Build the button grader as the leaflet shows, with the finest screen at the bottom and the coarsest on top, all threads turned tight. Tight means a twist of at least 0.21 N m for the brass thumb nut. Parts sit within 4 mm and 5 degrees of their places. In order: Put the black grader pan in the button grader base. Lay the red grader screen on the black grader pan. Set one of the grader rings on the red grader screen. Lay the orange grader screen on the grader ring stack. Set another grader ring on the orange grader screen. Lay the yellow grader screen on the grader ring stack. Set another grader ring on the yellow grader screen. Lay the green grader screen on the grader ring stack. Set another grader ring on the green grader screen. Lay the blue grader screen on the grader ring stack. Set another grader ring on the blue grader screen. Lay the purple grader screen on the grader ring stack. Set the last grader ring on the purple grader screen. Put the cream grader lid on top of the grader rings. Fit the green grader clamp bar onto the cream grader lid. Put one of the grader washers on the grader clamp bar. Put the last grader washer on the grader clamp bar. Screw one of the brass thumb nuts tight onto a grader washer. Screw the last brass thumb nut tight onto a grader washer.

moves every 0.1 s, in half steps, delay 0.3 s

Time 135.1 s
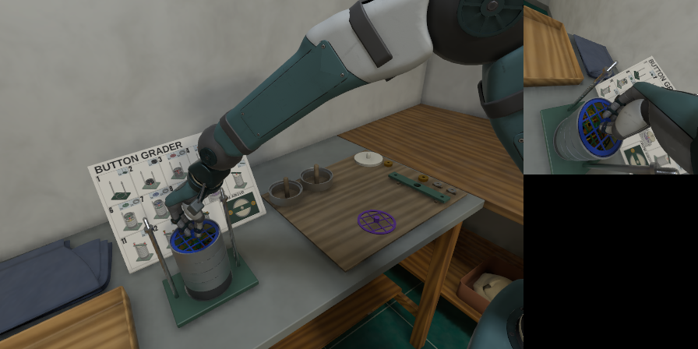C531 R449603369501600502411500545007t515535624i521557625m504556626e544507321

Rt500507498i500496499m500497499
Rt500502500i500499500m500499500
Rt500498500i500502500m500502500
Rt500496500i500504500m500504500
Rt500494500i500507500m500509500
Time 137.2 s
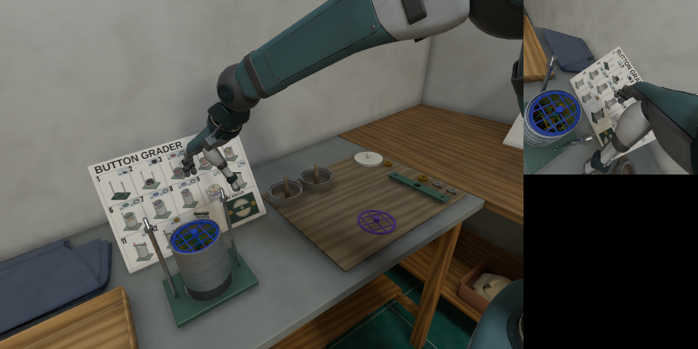C531 R462584389501600501420500560096t513477617i521618617m504616619e553503321

R563522594500520500500
R563526594500520500500
R562532592500520500500
R561536591500520500500
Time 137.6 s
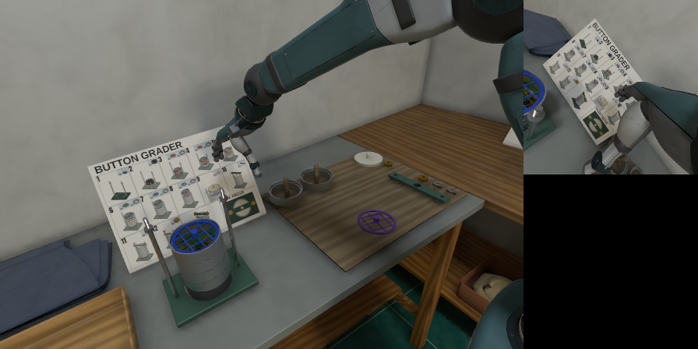C531 R474588408501600501430500571096t515475616i521619616m504619618e554505328

R561542589500518500500
R557546586501516502500
R555556581501516502500
R552564575501514502500
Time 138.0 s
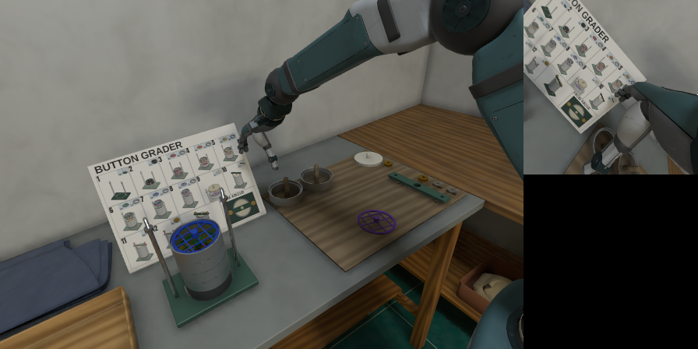C531 R486595426501600500441501581096t515475616i521619616m504619618e555509337

R547576569500512500500
R539586557500510500500
R527592540501508502500
R517586523
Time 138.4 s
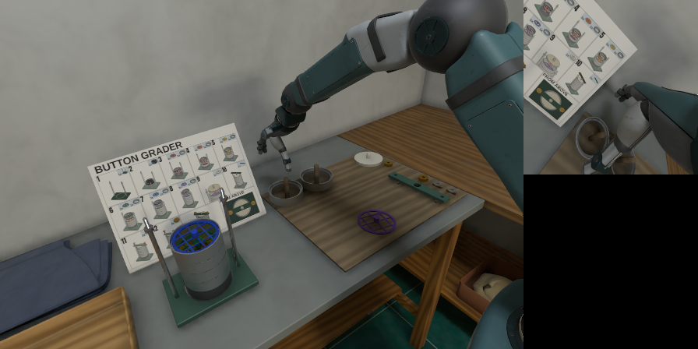C531 R497607442500600500450500587096t515475616i521619616m504619618e555517348

R511568510
R506546504502500499500
R503522501
R500506500
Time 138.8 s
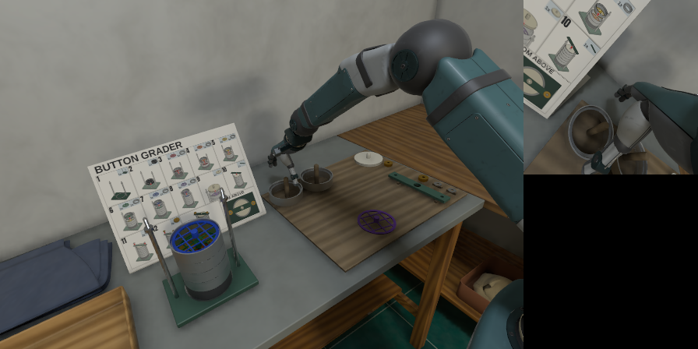C531 R502625450500600500454500589096t515475616i521619616m504619618e553526358

hold
hold
R499512498
R497526499
R498538501
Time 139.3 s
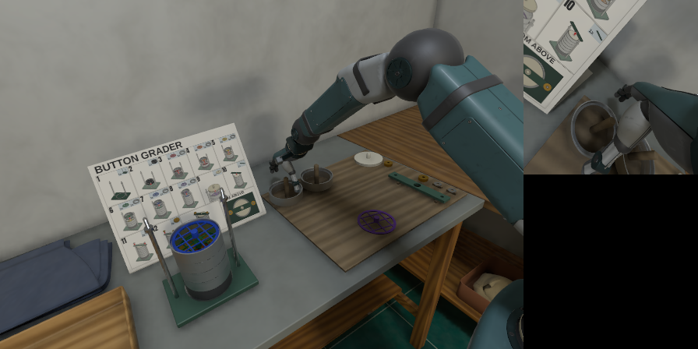C531 R502629450500600500454500589096t515475616i521619616m504619618e552529360

R498540501500500500500t500502501i500495503m500495503
R500536500t500504503i500498501m500499501
R500528500t500507503i500495502m500498501
R500516500t500503501i500498501m500498501
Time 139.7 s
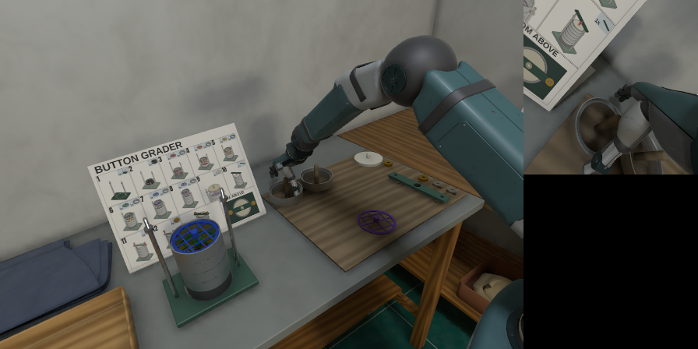C531 R502635450500600500454500589096t515475616i521619616m504619618e552531361

Rt500503501i500497502m500497501
Rt500496499i500500501
Rt500501501i500497502m500496503
Rt500502502i500496503
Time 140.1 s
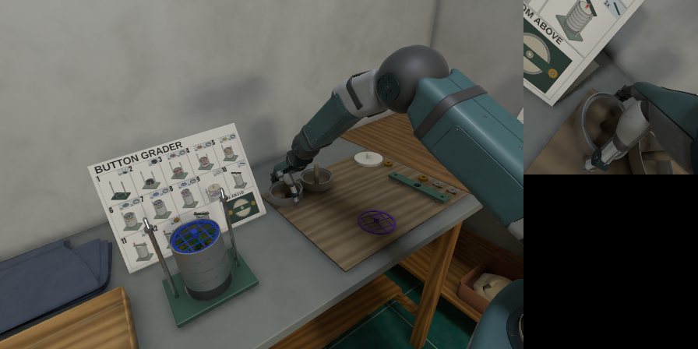C531 R502640450500600500454500589096t515481618i521614619m504616620e551535363

Rt500504502i500495503m500496503
Rt500506503i500495503m500495503
Rt500501500i500499500m500495502
Rm500495501
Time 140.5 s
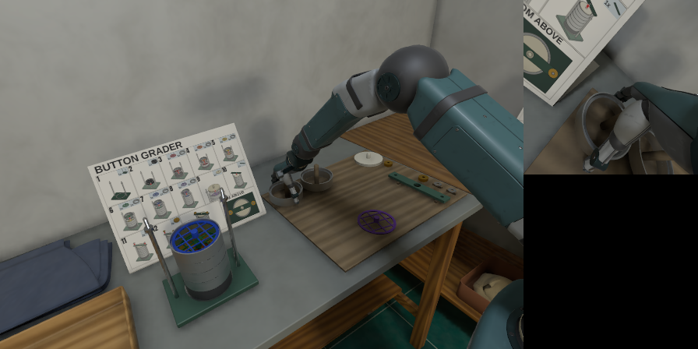C531 R502640450500600500454500589096t515481620i521612621m504612623e551535363

Rm500495501
hold
Rm500494501
Rm500495500
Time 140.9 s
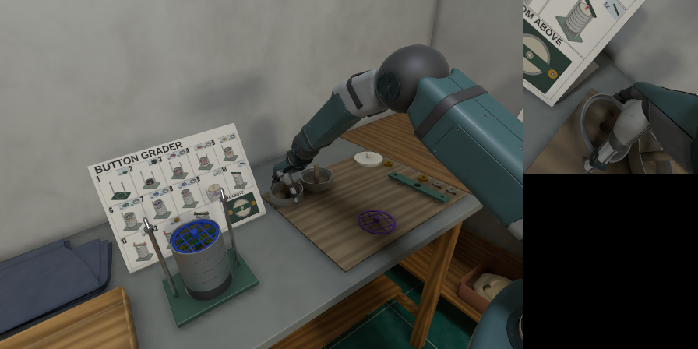C531 R502639450500600500454500589096t515480619i521611622m504606625e551534363

Rt500507502i500492503m500499500
Rt500515504i500487504m500497500
Rt500522506i500483506m500494501
Rm500493501
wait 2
R500484500m500491500
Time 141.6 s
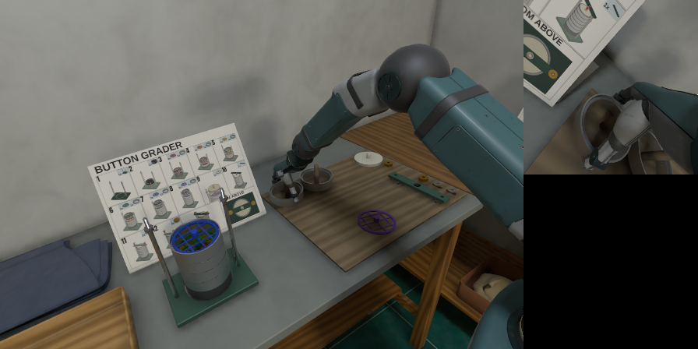C531 R502639450500600501454499589096t515482620i521609623m504603625e551534363

R500460500
R501426502
R503402501
R499392498
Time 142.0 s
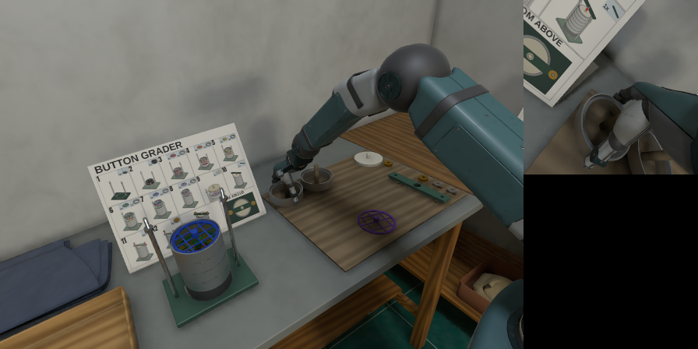C531 R502638450500600500454500589096t516484621i522608623m503604626e551534362

R495392494t499518503i498485504m501489501
R483398477500496500500
R471404456500492500500
R459414440499488498500t498515503i498483505m502487501
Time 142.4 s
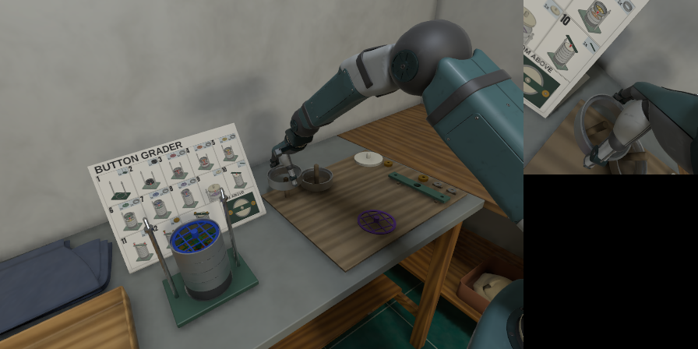C531 R502621450500600500454500589096t516484621i522608623m503604625e554525357

R452424430499486498500
R446432421500486500500
R445440418500484500500
R443444414500484500500
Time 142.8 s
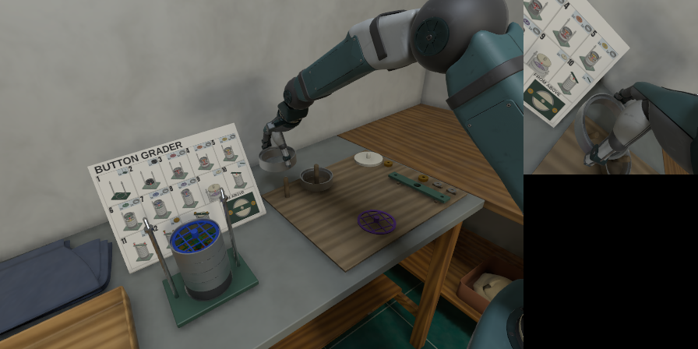C531 R497601442500600500450500586096t516486622i521610623m503606625e555516348

R440450413498484501500
R439452409498482501500
R439454409499480498500
R438458408499480498500
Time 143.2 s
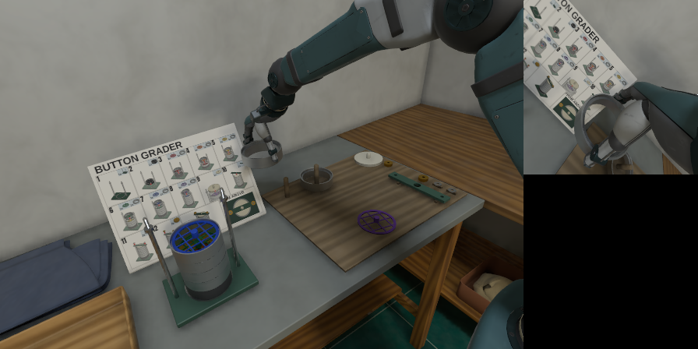C531 R486588426500600501440499580096t516485622i521609623m504605625e556508336

R436460408498482501500
R436460408498482501500
R437460406500480500500t497515503
R436468404500478500500
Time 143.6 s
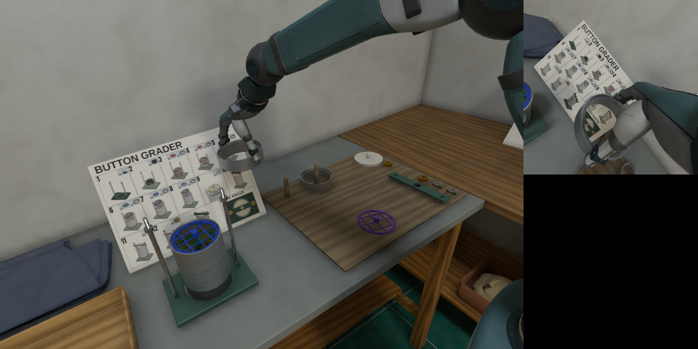C531 R474578407501600500430500571096t516485622i521609623m504605625e556504327

R436478404500480500500
R439496411498480501500
R445516419500482500500
R458544438500486500500
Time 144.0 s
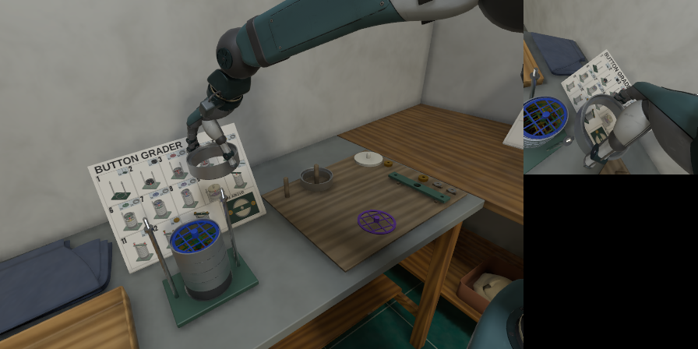C531 R461571388500600500420500561096t515484622i521609623m504605625e555502320

R471568456498492501500
R485586476
R493594490
R498580496
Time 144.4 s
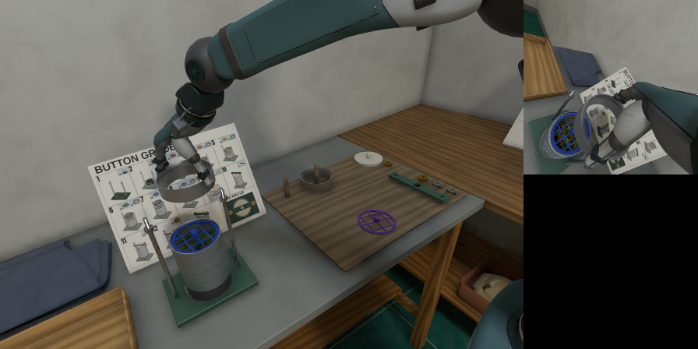C531 R451574372501600501413500550096t515484622i521609623m504605625e552503317

R500554500
R502526499
hold
R500500500t498514502m502487501
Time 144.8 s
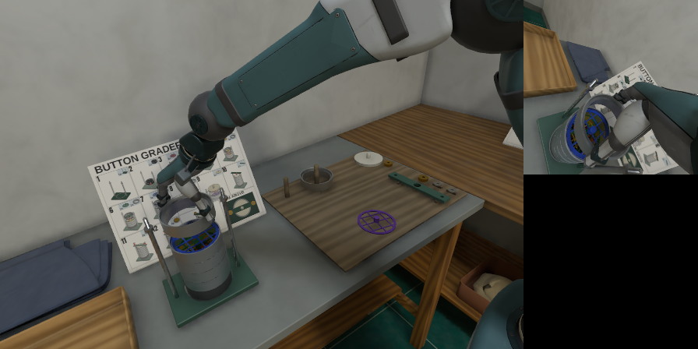C531 R448592369500600500413500549096t515484622i521609623m504605625e547506319

hold
hold
hold
R502502499
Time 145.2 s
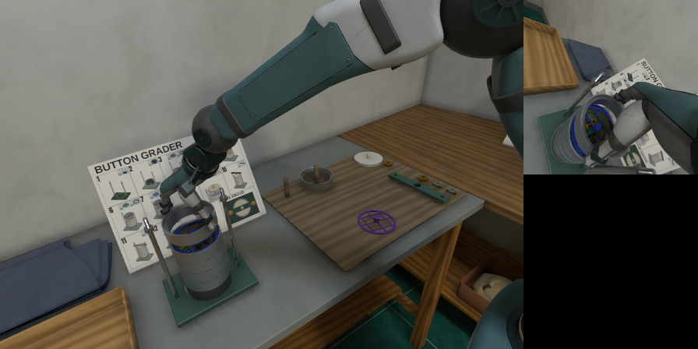C531 R449595369500600500413500549096t515485622i521609623m504605625e546506320

R502506499498502501500
R504510498
R504510498498504501500
R504510498
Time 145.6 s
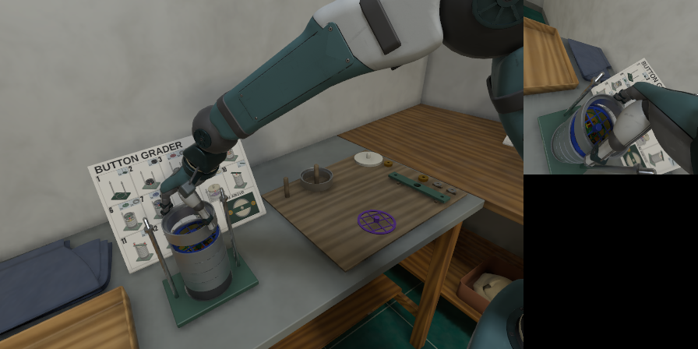C531 R449596369500600500413500549096t516486622i522610623m504605625e546506320

R502510499498502501500
R500512500
R500512500
R502510499
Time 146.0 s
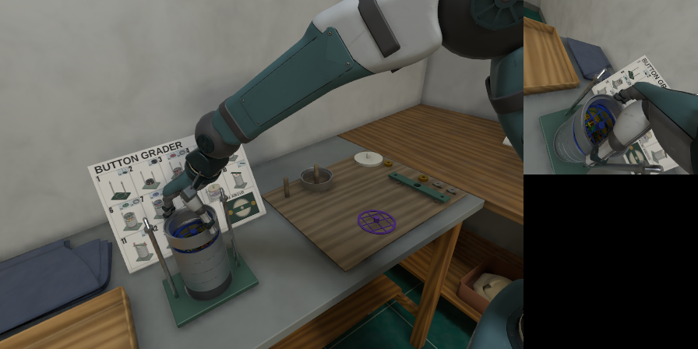C531 R449598369499600498414500551096t516486622i522610623m504605625e546506320

R502506499
Rt497512502i497482505m503486501
hold
hold
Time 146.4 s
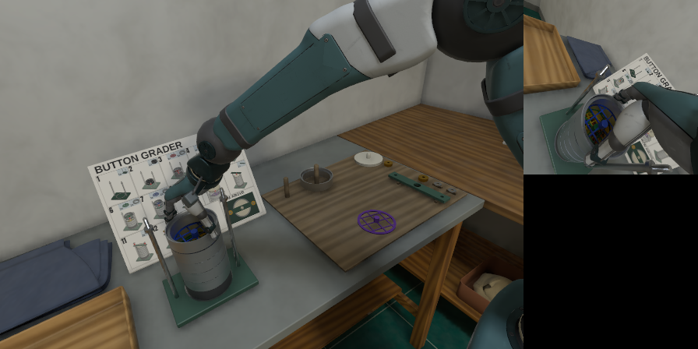C531 R449600369499600498414500551096t516486622i522610623m504605625e545507320

Rt499507501i498489503m501491501
Rt500501500i500498500m500499500
Rt500498499i500502499m500502499
Rt500496498i500505498m500504498
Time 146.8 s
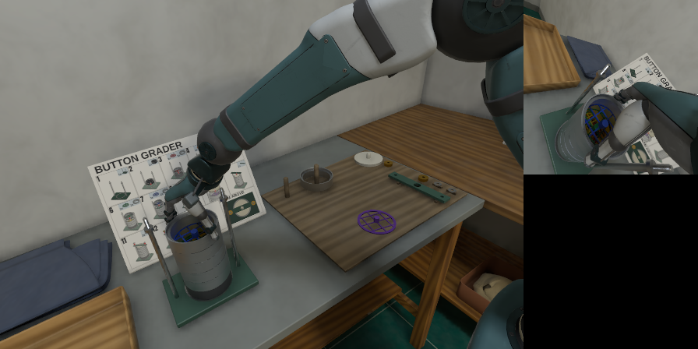C531 R449601369499600498414500551096t515485622i521609623m504605625e545507320

Rt500494497i500509495m500509495
Rt501491494i500507494m500511493
Rt499495497i500504496m500508495
Ri500501499m500503498
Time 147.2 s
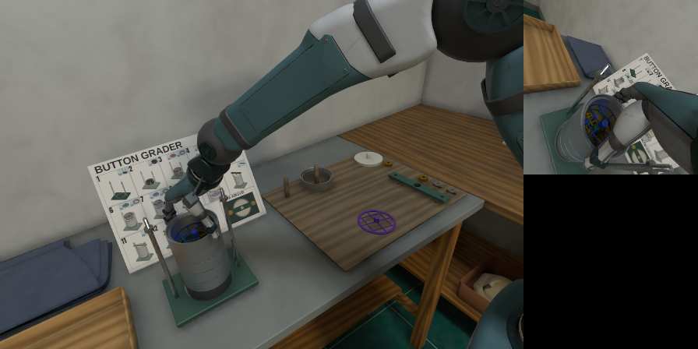C531 R449601369499600498414500551096t515482620i522613621m504609624e545507320

R500492500t499501500
R500472500
R503456501
R511450504500502500500
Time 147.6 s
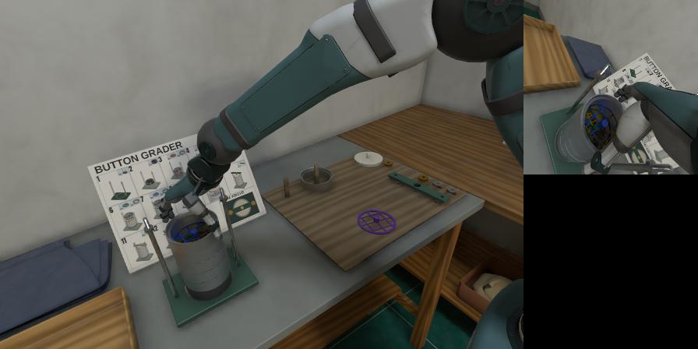C531 R449601369499600498414500551096t515476616i522618617m504618618e545507320

R530458513500504500500t500506504i500489506m500490506
R557472524500510500500t500511507i500487508m500488507
R581486538500514500500i500487507m500488506
R594502547500516500500t500508504i500488504m500488502
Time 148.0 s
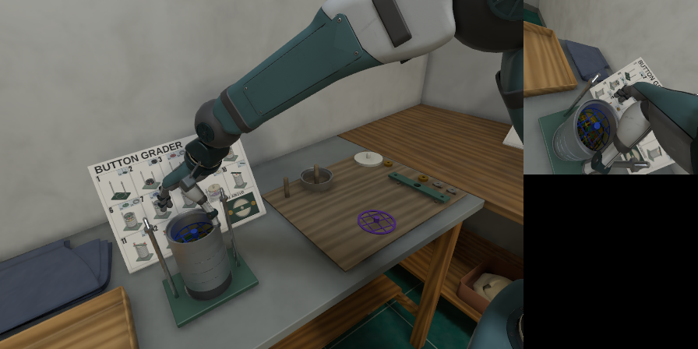C531 R451592369499600498414500552096t515477617i522617617m504617619e548505319

R599514553501518497500t500512502i500490501m500488500
R600522560499520498500t500511502i500487501m500489500
R600524560499522498500t500514501i500489500m500488500
R600526560500522500500i500489500m500488500
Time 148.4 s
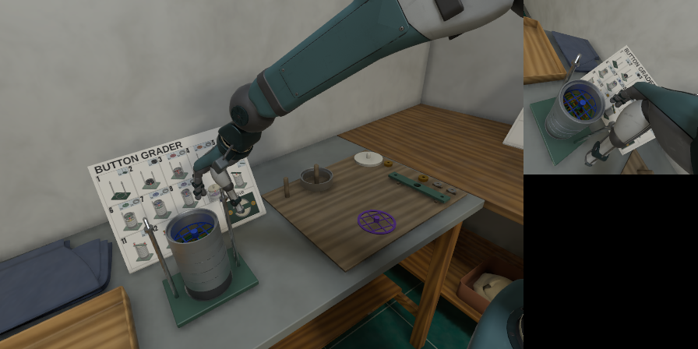C531 R467590377499600499420500560096t515488623i521600626m504601625e557501317

R601528557502522499500i500490500m500488500
R604530554502522499500t500504498i500490499m500488500
R606532548501522497500t500508499i500489500m500488500
R608530543499522498500t500511500i500488500m500489500
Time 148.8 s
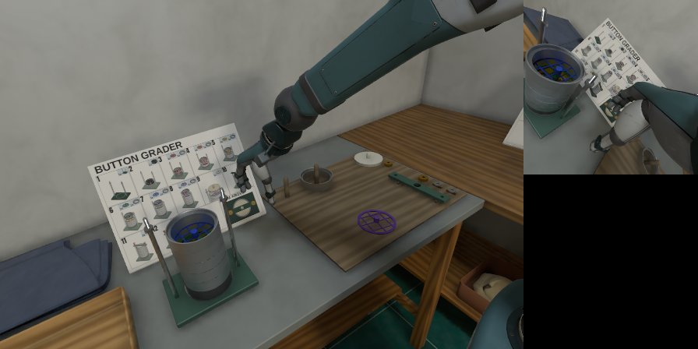C531 R487595388499600499431500572067t515504625i521586626m504586625e564499317

R610530538500524500500t500512500i500495500m500495500
R612532532502524499500t500511500i500496500m500496500
R612534528502524499500t500503500m500499500
R613536525499524498500t501503499i500494499m500496499
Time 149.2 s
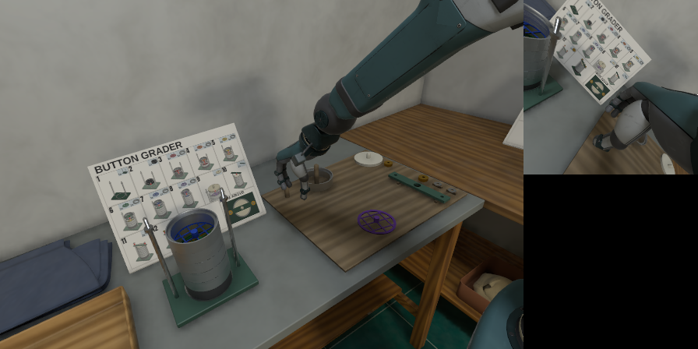C531 R508602397499600499443500582045t515513624i521572626m504572625e569498318

R614538523499524498500t500504500i500499500m500499500
R612540523501524497500
R609544522502526499500t500501500i500501500
R608550523502526499500t501508499i499495499m500498499
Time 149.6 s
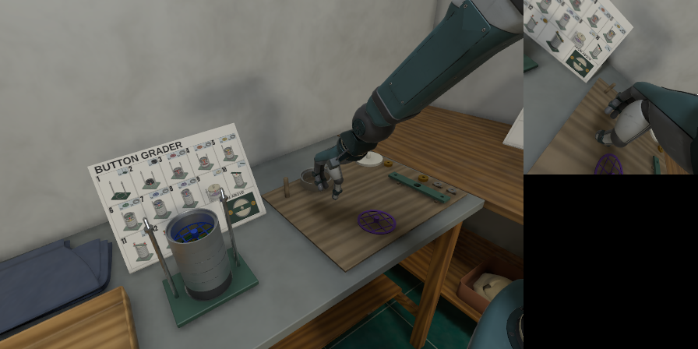C531 R530609402499600499459500591034t515520624i521568625m504569625e574497319

R599556525499524498500t500502500i500501500m500501500
R586562524499520498500i500502500m500501500
R565564521501514497500
R538556511501508497500
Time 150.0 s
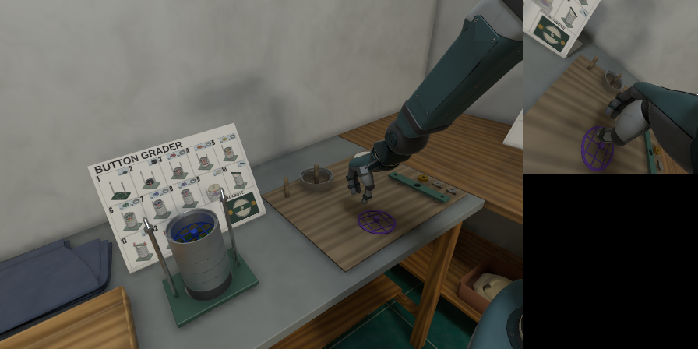C531 R551618407499600500476500597027t516526624i521566625m504568625e577498323

R518540505t500499500
R507520501
hold
R500500500500500500500
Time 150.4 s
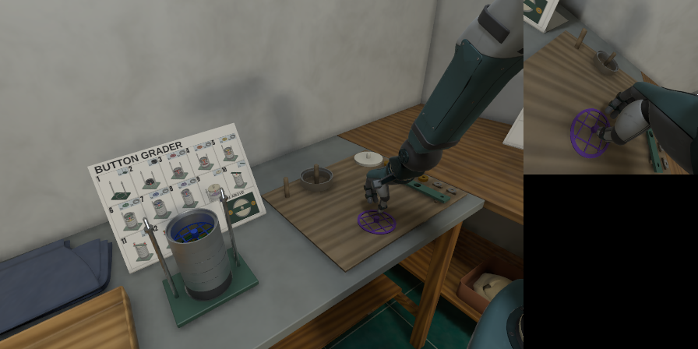C531 R562630410500600500484500599030t515525624i521569625m504569625e578503335

hold
R500508500
R500524500
R501536502t500504500i500496500m500496500
R499540503
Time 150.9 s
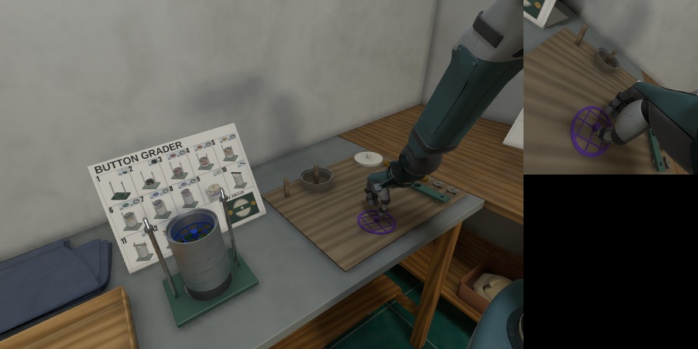C531 R562632410500600500484500599030t515524624i521570625m504569625e578504337

R500532500t500504500i500496500m500496500
R499518498t500503500i500499500m500499500
Rt500501500i500499500m500499500
R500500500t500503500i500498500m500499500
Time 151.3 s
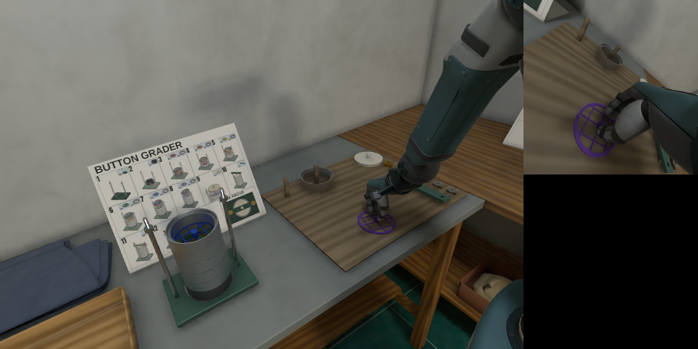C531 R563638410500600500484500599025t515527624i521567625m504567625e577507343

Rt500501500i500499500m500498500
Rt500504500i500496500m500495500
Rt500504500i500496500
Ri500496500m500495500
Rt499504500i500496500m500495500
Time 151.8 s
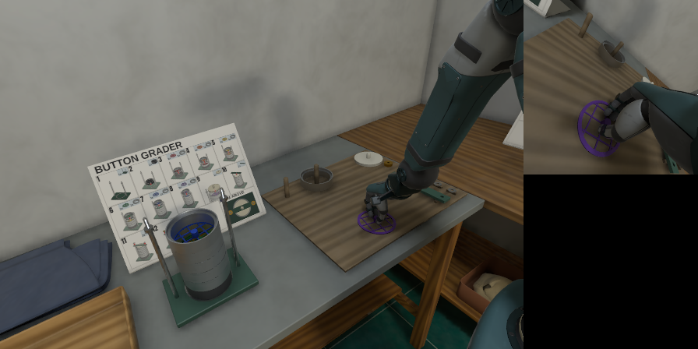C531 R562641410500600500484500599019t516530624i521564625m504564625e576508345

Rt499504500i500496500m500495500
Rt500499500i500496500m499500500
Rt500501500i500499500m500499500
Rt500507498i500498499m500498499
